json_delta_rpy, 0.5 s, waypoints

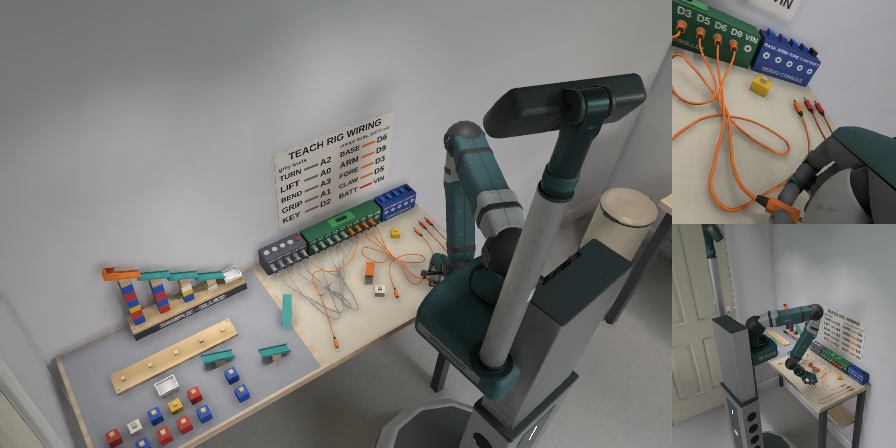R 350 -137 25, 16 14 -98, 71 -71 2, 0, tips 17 35 106, 18 56 108, 6 45 63. Base. Camera -348 838 1449, 53 -45 -71, -63 -77 1

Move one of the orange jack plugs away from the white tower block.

{"arm": {"position": {"x": -26.3, "y": 7.4, "z": -28.5}, "rotation": {"roll": -2.7, "pitch": 4.1, "yaw": 5.5}, "thumb": {"thumb_x": 1.1, "thumb_y": 7.0, "thumb_z": -3.0}, "index": {"index_x": 1.0, "index_y": -7.9, "index_z": -4.2}, "middle": {"middle_x": 0.0, "middle_y": -0.6, "middle_z": 0.4}}}
